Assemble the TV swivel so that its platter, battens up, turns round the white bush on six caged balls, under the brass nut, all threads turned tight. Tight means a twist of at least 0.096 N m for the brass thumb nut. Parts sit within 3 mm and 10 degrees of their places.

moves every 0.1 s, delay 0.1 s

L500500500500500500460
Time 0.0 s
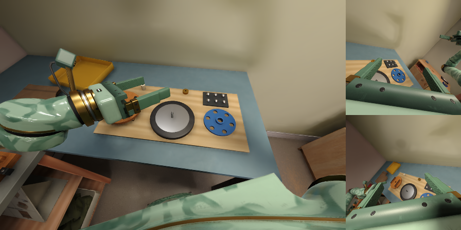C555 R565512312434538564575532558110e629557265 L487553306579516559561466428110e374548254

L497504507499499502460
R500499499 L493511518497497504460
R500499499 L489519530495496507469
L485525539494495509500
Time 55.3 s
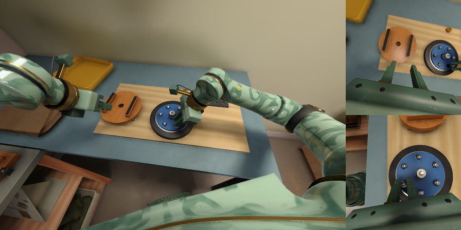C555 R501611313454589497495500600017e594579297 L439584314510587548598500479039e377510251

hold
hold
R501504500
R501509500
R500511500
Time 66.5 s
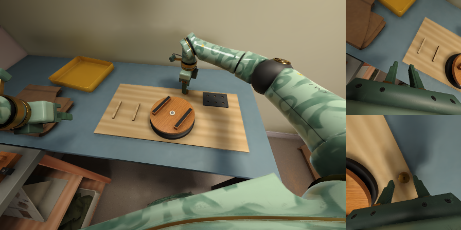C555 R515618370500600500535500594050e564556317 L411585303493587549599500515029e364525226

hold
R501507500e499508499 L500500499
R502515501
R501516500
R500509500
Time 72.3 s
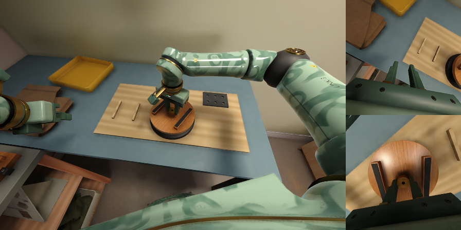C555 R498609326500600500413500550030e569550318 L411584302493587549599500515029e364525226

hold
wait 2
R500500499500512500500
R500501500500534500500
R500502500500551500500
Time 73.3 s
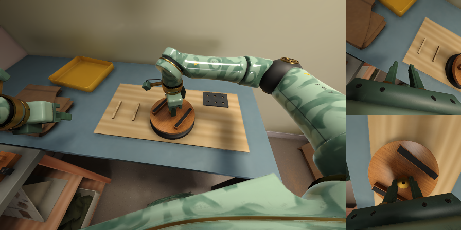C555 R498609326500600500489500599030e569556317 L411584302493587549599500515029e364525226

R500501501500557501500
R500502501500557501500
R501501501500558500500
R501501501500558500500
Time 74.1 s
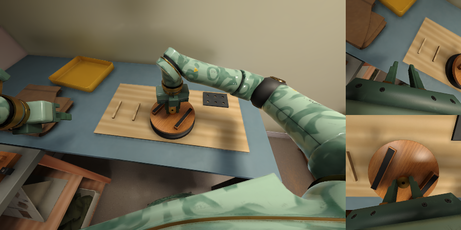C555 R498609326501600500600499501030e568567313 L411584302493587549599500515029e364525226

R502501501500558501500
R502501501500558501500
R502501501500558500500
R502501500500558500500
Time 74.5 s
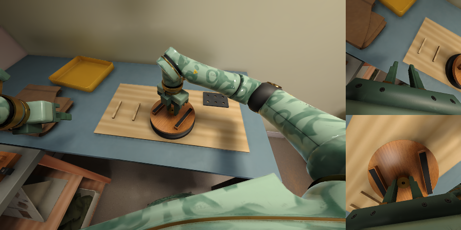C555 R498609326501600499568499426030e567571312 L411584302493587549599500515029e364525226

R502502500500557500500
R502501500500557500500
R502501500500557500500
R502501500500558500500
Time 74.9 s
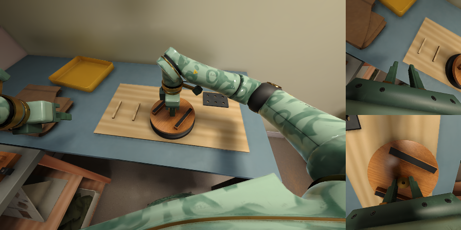C555 R498609326500600499491499400030e567571312 L411584302493587549599500515029e364525226

R502501500500558500500
R501501500500545500500
R501501500500522500500
R502501500500506500500
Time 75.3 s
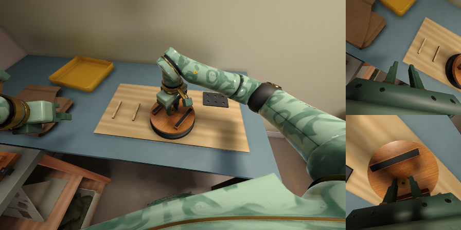C555 R498610326500600500429500430030e566571312 L411584302493587549599500515029e364525226

hold
hold
R500500500500500500511
hold
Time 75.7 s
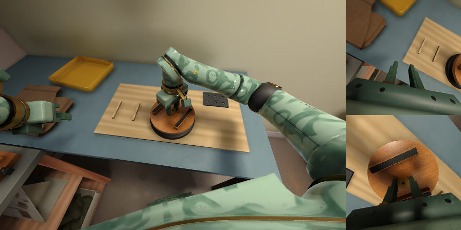C555 R498610326500600500427500431033e567571312 L411584302493587549599500515029e364525226

hold
hold
R501500499500487500500
R501501499500465500500e506484506
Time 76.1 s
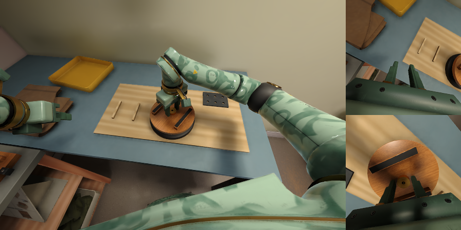C555 R498610326500600500428500430041e566571312 L411584302493587549599500515029e364525226

R501500499500449500500
R501499500500443500500e506474509
R500500499500443500500
R500499500500443500500
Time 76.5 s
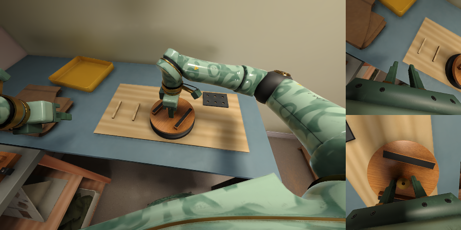C555 R498610326500600499494499400041e569563314 L411584302493587549599500515029e364525226

R500499499500443500500
R500499500500443500500
R500499500501443500500
R500499500500443500500
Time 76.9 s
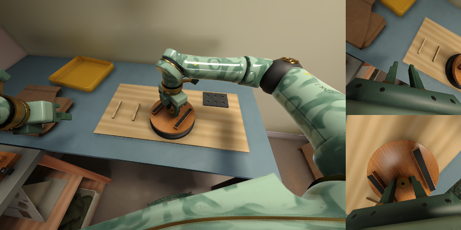C555 R498610326501600499570499428041e569555317 L411584302493587549599500515029e364525226

R500499499500443500500
R500499499500444500500
R500499499500443500500
R500500500500443500500
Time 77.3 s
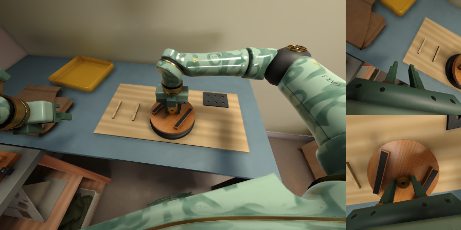C555 R498610326501600499600499503041e569549318 L411584302493587549599500515029e364525226

R500500500500443500500
R500499499500443500500
R499499499500443500500
R500499500500443500500
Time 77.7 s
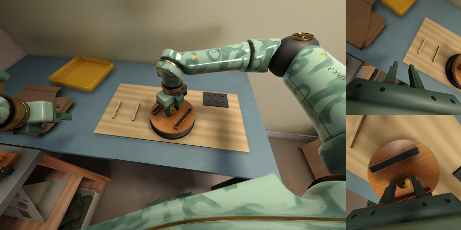C555 R498610326501600499565500576041e568542319 L411584302493587549599500515029e364525226

R500500500500443500500
R500499499500443500500
R500499499500443500500
R500499500500443500500
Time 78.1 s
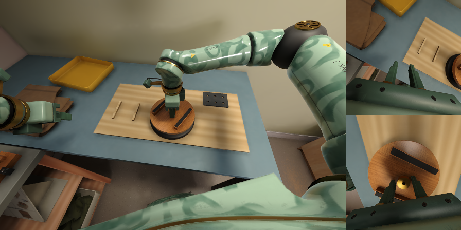C555 R498610326501600500487500599041e567537319 L411584302493587549599500515029e364525226

R500500500500443500500
R500500500500443500500
R500499499500443500500
R500499499500444500500
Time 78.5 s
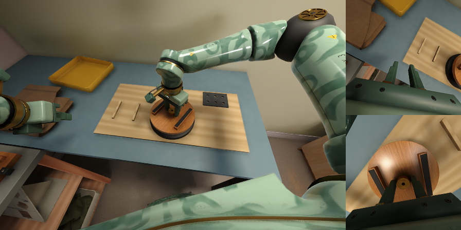C555 R498610326500600500417500556041e566532319 L411584302493587549599500515029e364525226

R500499499500443500500
R500499500500443500500
R500500500500443499500
R500500500500443499500
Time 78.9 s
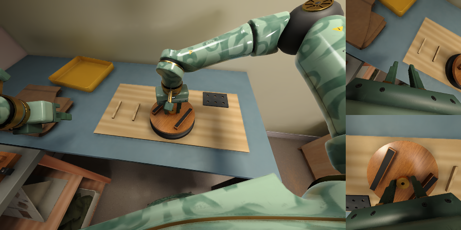C555 R498610326500600500403500477041e565528319 L411584302493587549599500515029e364525226

R500499499500456500500
R501499499500478500500
R501499500500494500500
hold
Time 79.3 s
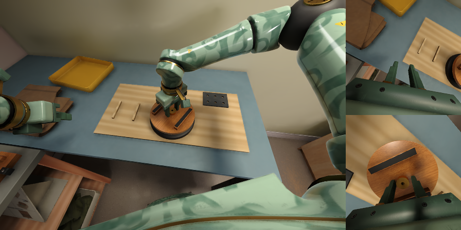C555 R498610326500600500426500432041e563526319 L411584302493587549599500515029e364525226

hold
R500500499500500500486
hold
hold
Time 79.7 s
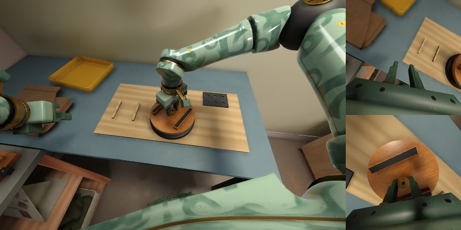C555 R498610326500600500427500432030e563525319 L411584302493587549599500515029e364525226

hold
R499500498500513500500
R499500499500535500500
R499500499500551500500
R499500499500556500500
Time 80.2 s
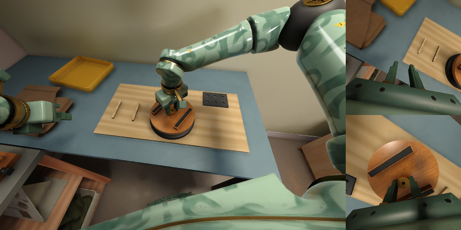C555 R498610326501600500413500450030e563526319 L411584302493587549599500515029e364525226

R499500498500557501500
R499499498500557501500
R499499499500558500500e504513501
R499499499500558500500
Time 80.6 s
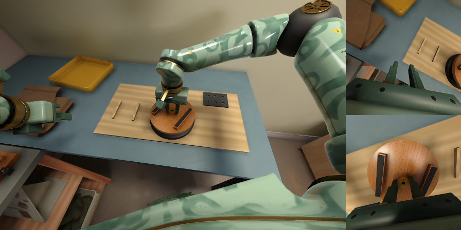C555 R498610326501600500404501529030e565530319 L411584302493587549599500515029e364525226

R499499499500558501500
R499499499500558501500
R499499499500557501500
R499499499500557501500
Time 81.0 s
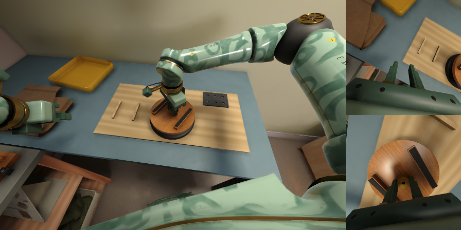C555 R498610326501600500458501591030e567534319 L411584302493587549599500515029e364525226

R499499499500557501500
R499499499500558501500
R499499500500558501500
R499499500500558501500
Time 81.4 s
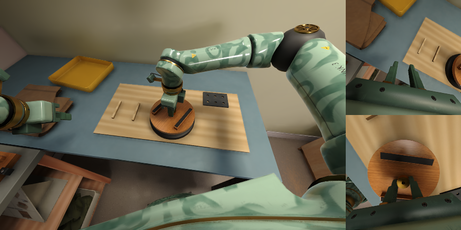C555 R498610326501600499538501593030e568539319 L411584302493587549599500515029e364525226

R499499500501557500500
R499499500501557500500
R499499500500557501500
R499499500500557501500
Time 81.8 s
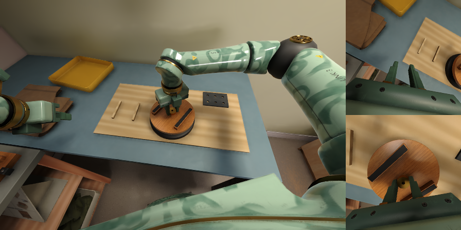C555 R498610326501600499594499534030e569544319 L411584302493587549599500515029e364525226

R499499500501556500500
R499499500500557500500
R500499500500557501500
R500499500500557500500
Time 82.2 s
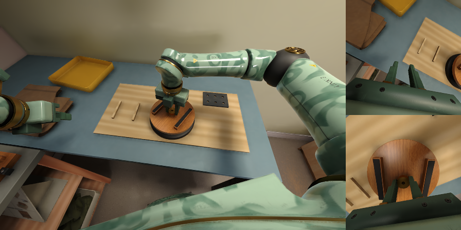C555 R498610326501600499588499453030e569551318 L411584302493587549599500515029e364525226

R500499500500557500500
R500499500500557500500
R500499500500557500500
R500499500500557500500
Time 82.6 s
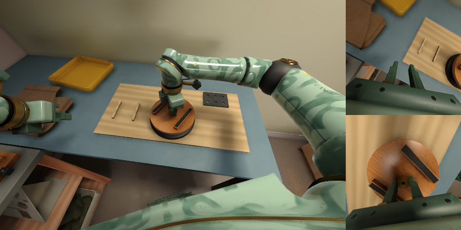C555 R498610326501600499525499403030e569557316 L411584302493587549599500515029e364525226

R500499500500556500500
R500499500500557500500e497521493
R501499500500545500500e496522492
R501499500500523500500
